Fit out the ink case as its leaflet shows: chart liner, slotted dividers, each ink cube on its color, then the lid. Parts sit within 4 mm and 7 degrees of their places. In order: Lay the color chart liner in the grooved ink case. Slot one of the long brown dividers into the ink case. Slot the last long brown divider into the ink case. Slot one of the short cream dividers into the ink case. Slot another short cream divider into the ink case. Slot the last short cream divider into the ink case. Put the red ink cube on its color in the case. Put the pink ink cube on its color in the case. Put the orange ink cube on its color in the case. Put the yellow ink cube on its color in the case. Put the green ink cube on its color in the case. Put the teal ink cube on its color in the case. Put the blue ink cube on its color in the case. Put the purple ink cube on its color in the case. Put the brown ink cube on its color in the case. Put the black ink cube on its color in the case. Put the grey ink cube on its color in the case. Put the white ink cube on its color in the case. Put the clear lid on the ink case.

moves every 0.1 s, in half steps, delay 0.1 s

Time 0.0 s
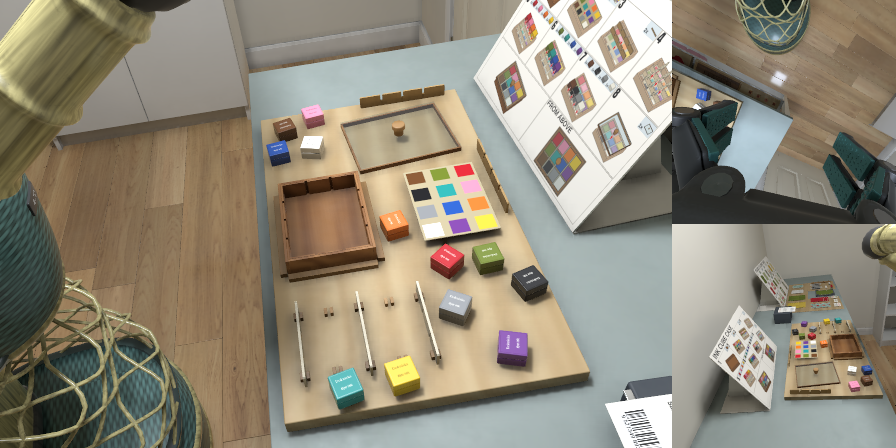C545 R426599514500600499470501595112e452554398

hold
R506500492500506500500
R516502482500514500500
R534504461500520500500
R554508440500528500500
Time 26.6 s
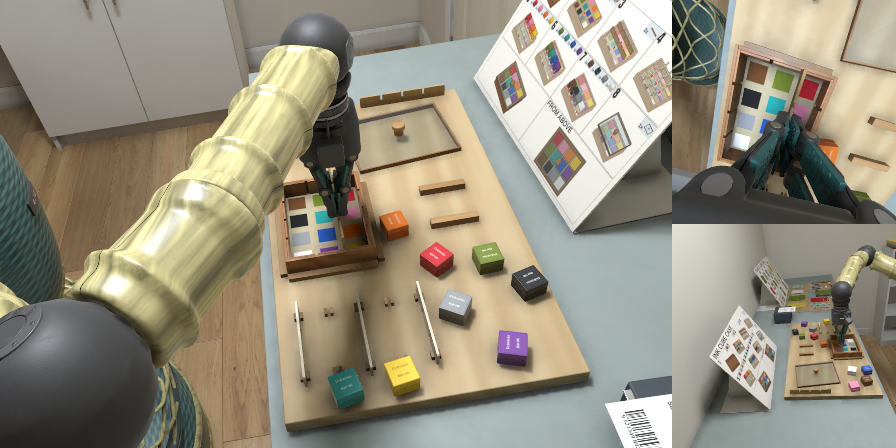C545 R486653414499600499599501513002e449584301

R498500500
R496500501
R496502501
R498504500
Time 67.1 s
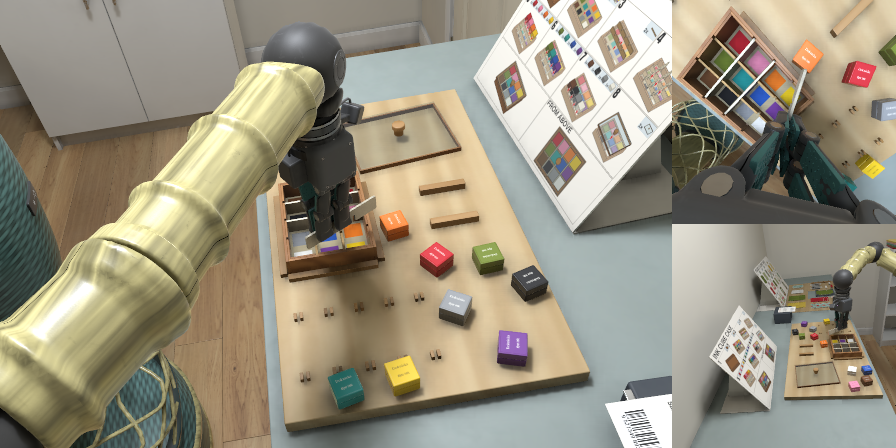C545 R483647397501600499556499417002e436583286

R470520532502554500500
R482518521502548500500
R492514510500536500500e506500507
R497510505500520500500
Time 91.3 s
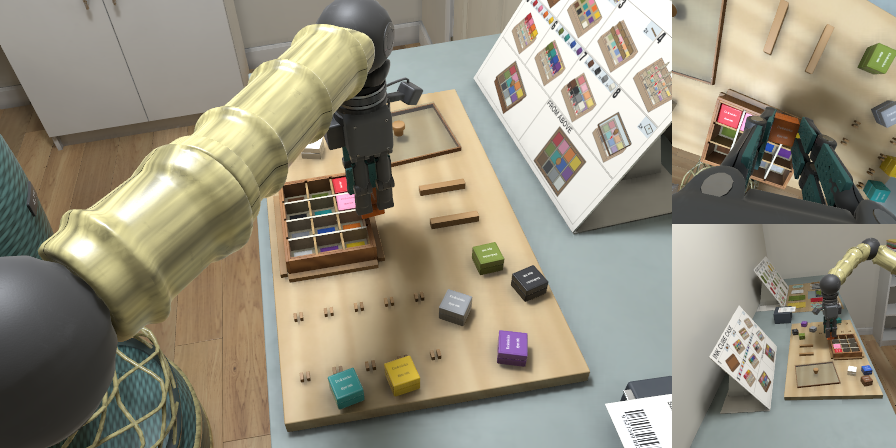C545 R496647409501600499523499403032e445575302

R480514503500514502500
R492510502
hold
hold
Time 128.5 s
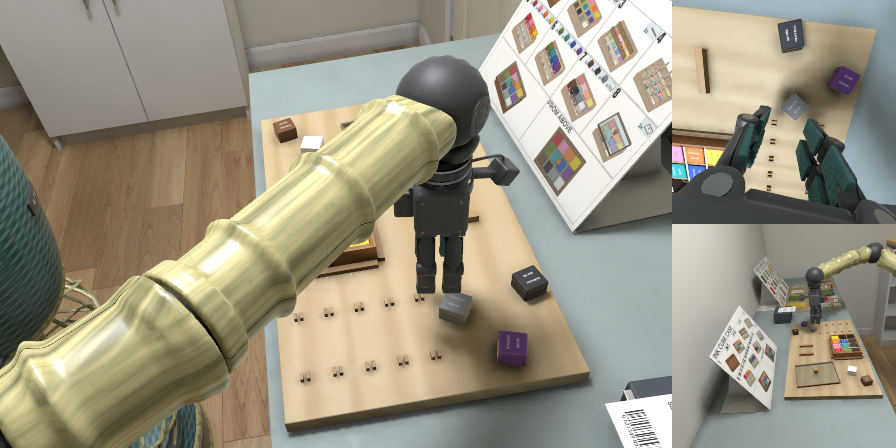C545 R519647372499600500493500400046e436584286

R569520435498512499500
R557524447500512498500
R539522466500510498500
R522520480498508499500
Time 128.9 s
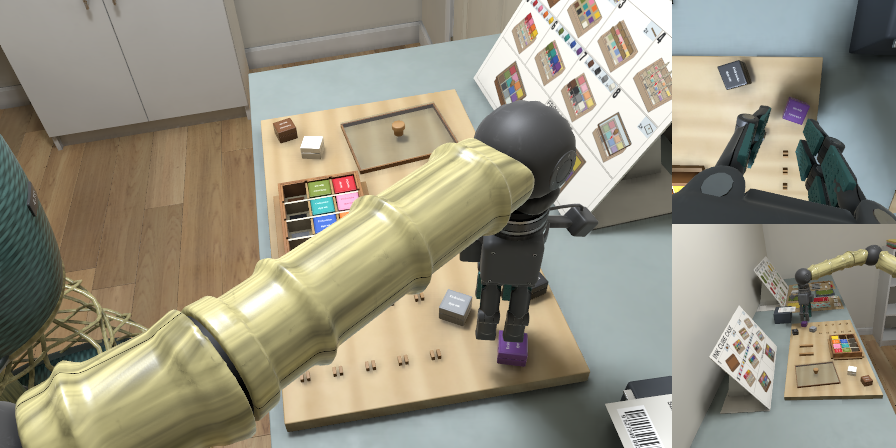C545 R534651358499600500484500401046e438587286

R509512494
hold
R499500502
hold
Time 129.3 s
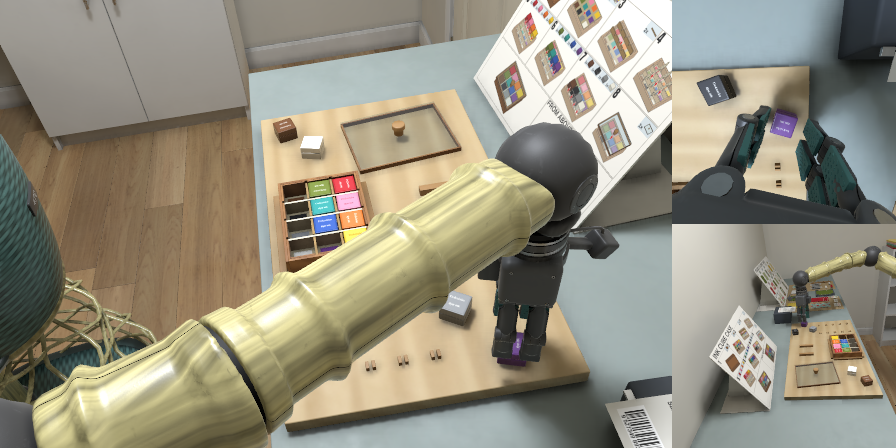C545 R537654355499600499480499402046e439588286

hold
R498508500
R498518500
R500522500500502500500
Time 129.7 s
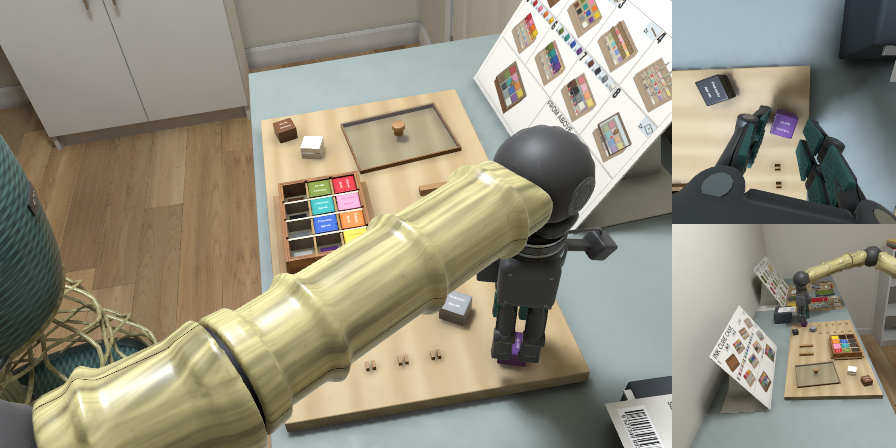C545 R537655355500600499480499402046e439588286

R500518500
R499512502
R499506502
hold
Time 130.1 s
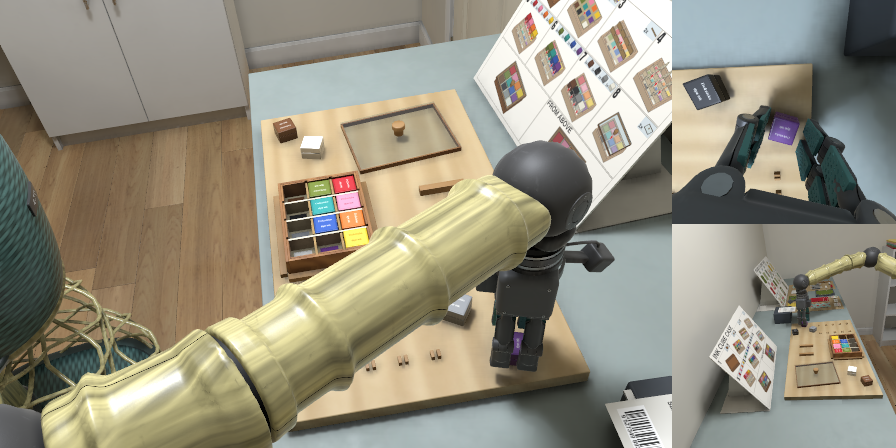C545 R537659355499600499479499402046e439590286

R500500500
R500498500500500500460
R499498502500500500460
R499498502500500500461
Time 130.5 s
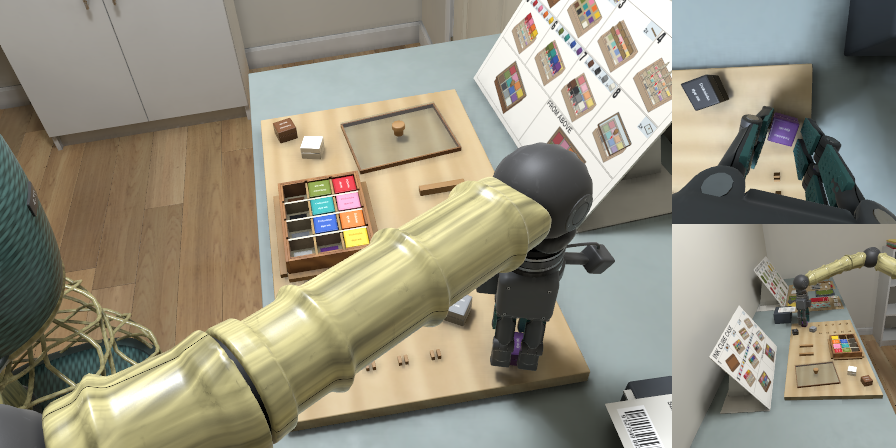C545 R537659355499600499479499402032e439590286

hold
hold
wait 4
R500488500
R498474500
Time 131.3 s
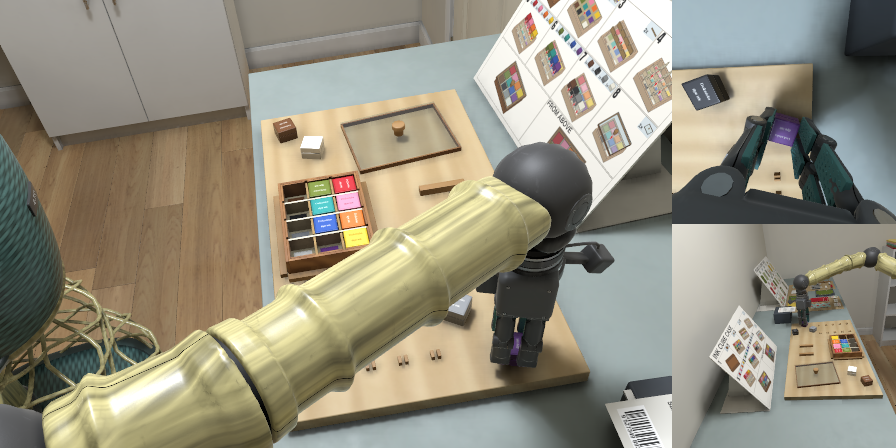C545 R537659355499600499479499402032e439590286

R499460502
R493450506500498500500
R469446526500496500500
R440450549500492500500
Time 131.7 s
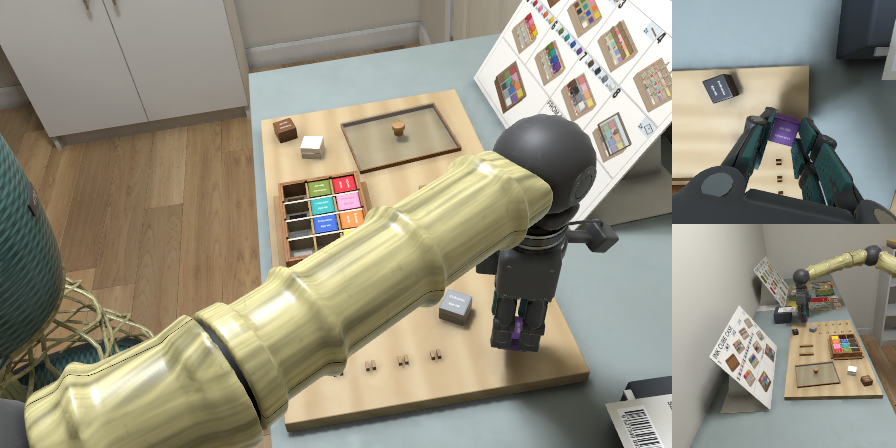C545 R536650356500600500480500402032e438587286

R422462563500490500500
R416476569500486500500
R414488570500484502500e490494494
R412494570500486502500e495496497
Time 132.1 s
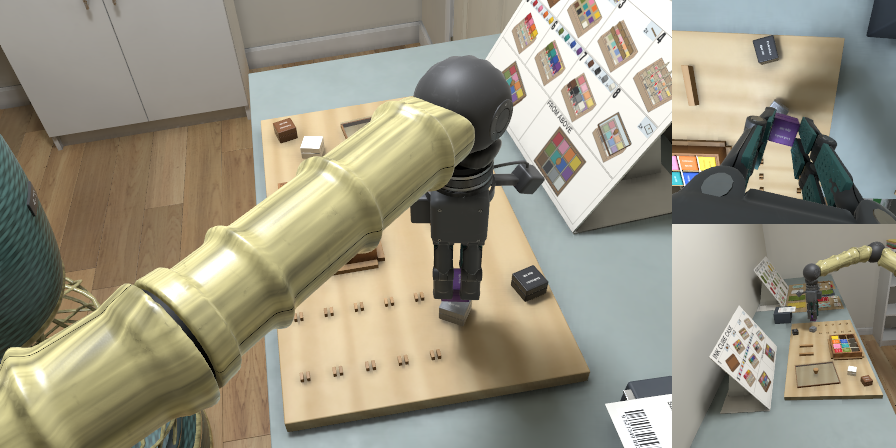C545 R519643370501600499489499401032e434583284

R410498572500486502500
R410500572500486502500
R413506574500486502500
R414512572500484502500
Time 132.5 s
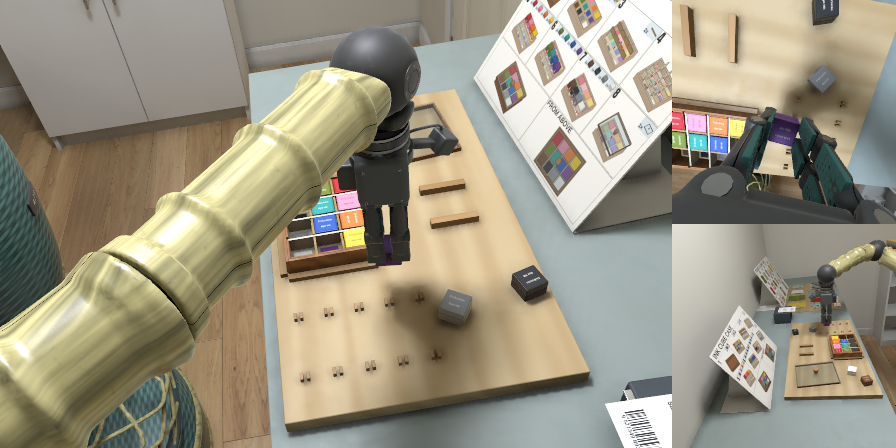C545 R500643385501600499499499400032e433581285

R421520564500484502500
R432524553502486501500
R455524537502488501500
R476522522500490502500
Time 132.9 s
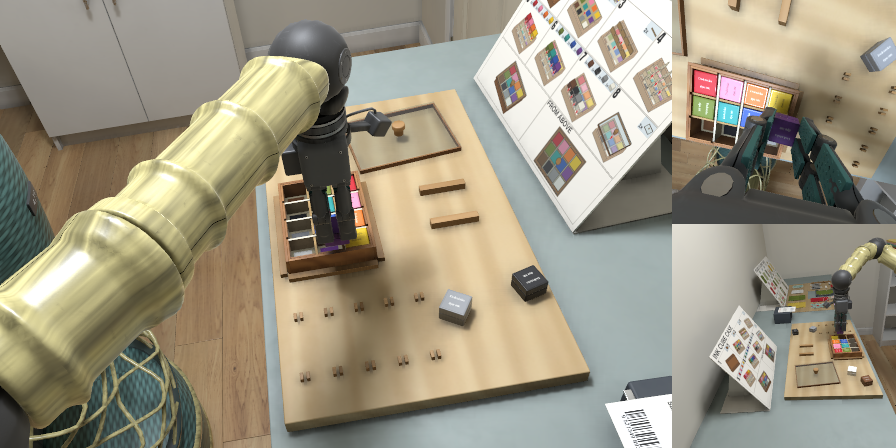C545 R485647398501600499510499401032e435577288

R488514509
R497506503
hold
hold
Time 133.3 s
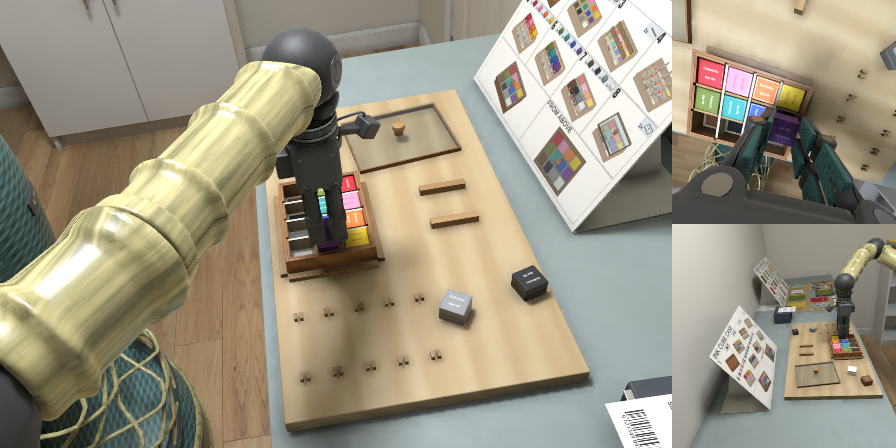C545 R483650399500600499514499401032e436577290

R500502502
R499506502
R499508502e503510497
R500508502
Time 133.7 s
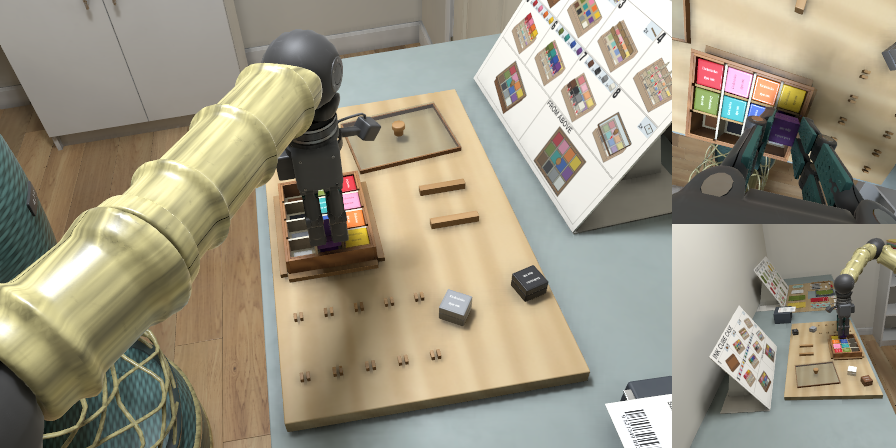C545 R483651399500600499514499401032e437578290

R500508500
R500508500
R498510500
R500510500
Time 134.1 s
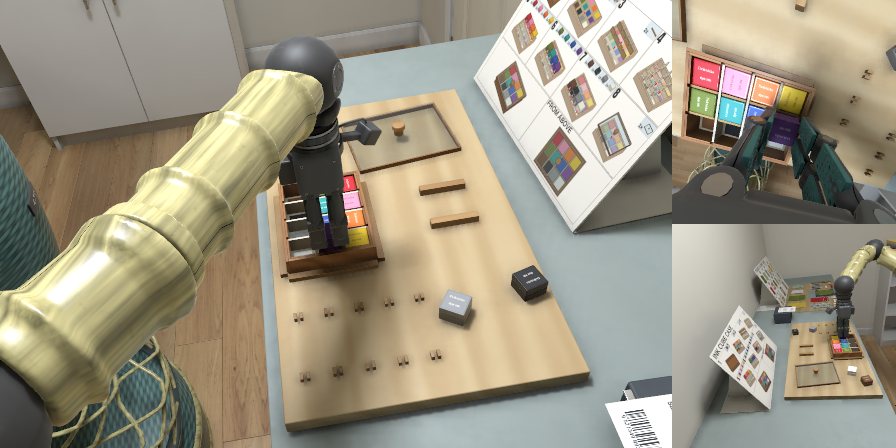C545 R483652399500600499514499401032e437579290

R500508500
R499508502
R499508502
R500508500
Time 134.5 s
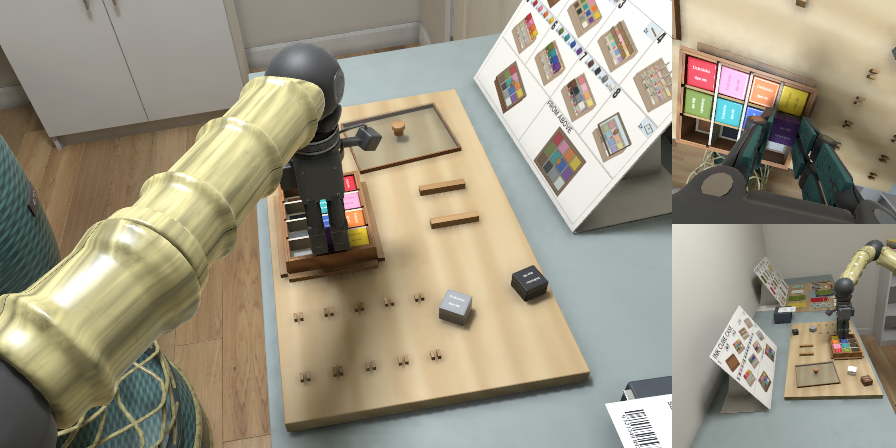C545 R483655400500600499514499401032e438580290

R500506500500500500510
hold
hold
hold
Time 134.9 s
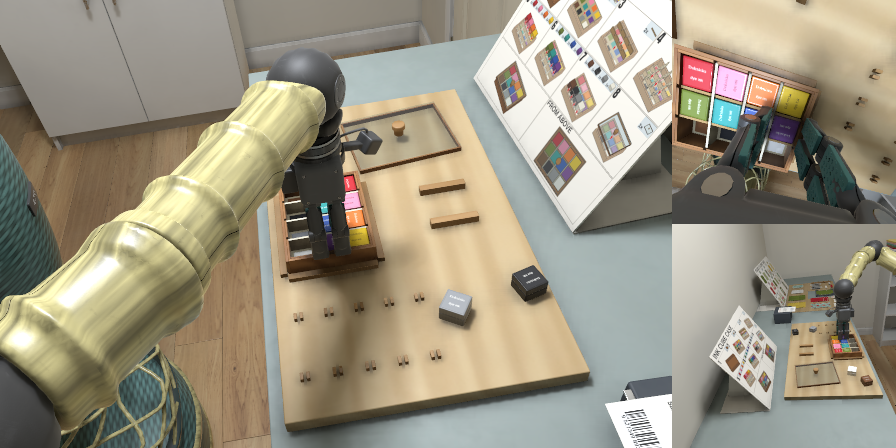C545 R483656399500600499514499401043e438580290

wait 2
R498492500
R497482505500500500504
R492472527500498500500
R485466551500496500500
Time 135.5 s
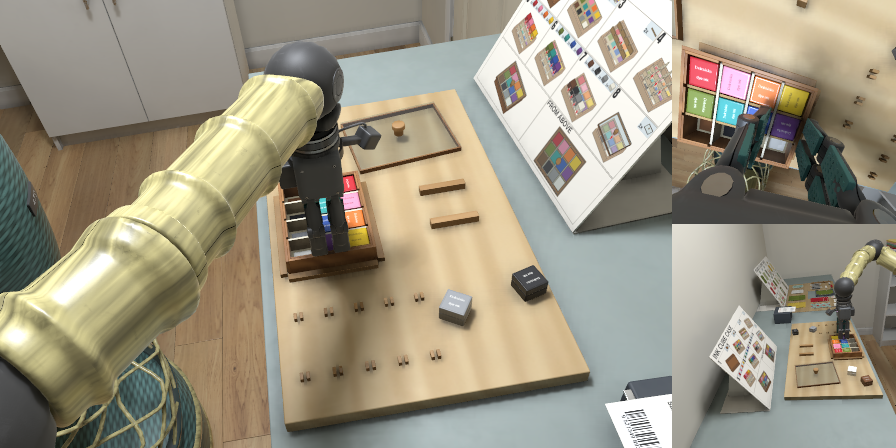C545 R482653400500600500514500401046e438579290

R479470577500494500500
R473476595500492500500
R471484603500490500500e539462585
R471490603500490500500e539468587
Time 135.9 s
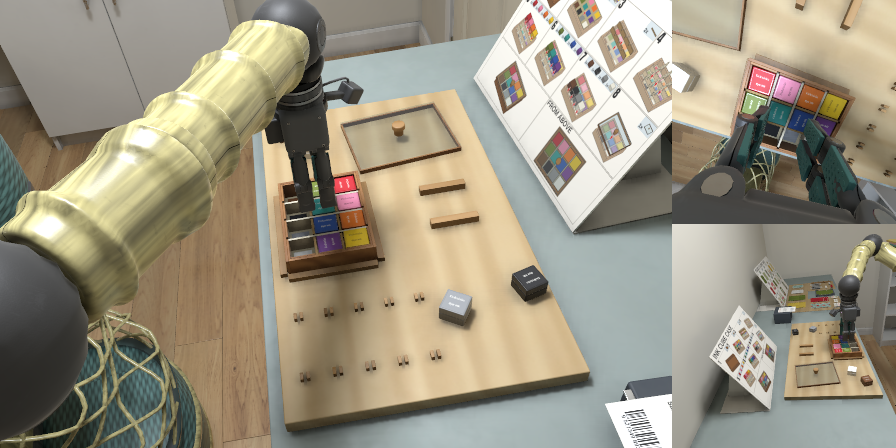C545 R478647418500600499519499402047e443571302

R471494603502490500500e536472590
R469498606502490500500
R471502603500492502500
R470504601502492501500
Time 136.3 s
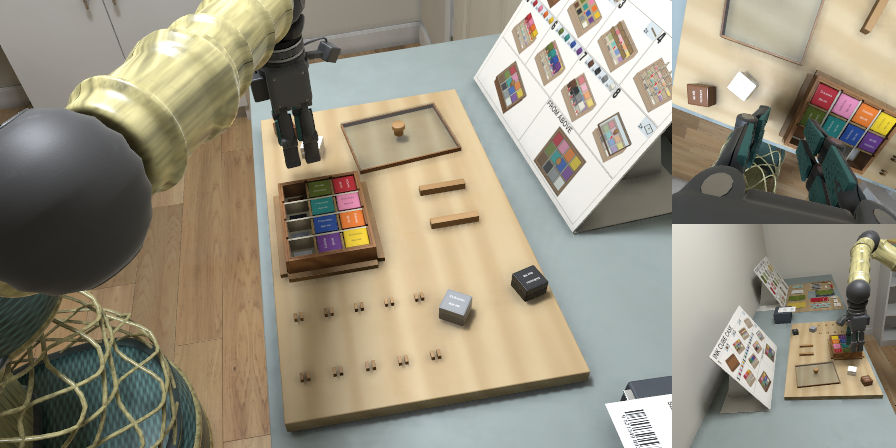C545 R472646440500600499526499403047e450564322

R470510601502490500500
R470514601502490500500
R474520590502492500500
R480526572502492500500e521510571
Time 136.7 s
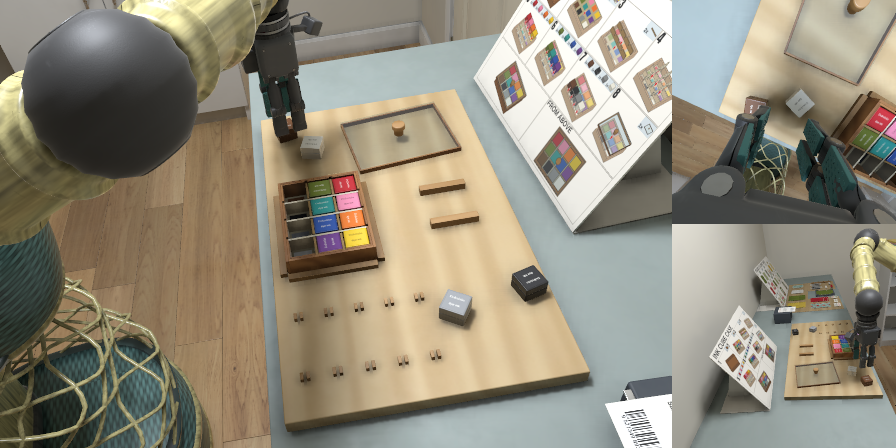C545 R465649462500600499532499405047e456560344

R487524548502492500500
R494520526502494500500
R496512511
hold
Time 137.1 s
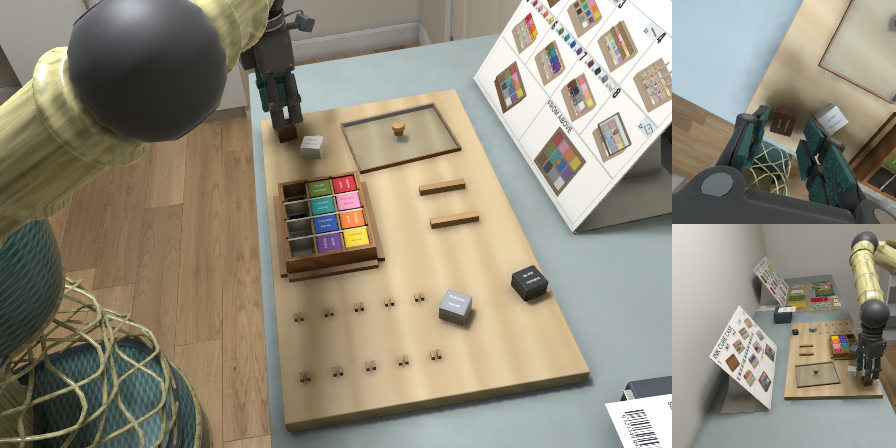C545 R463653471500600499537499407047e459561356

hold
hold
R500510500500498502500
R500520500
R502524500
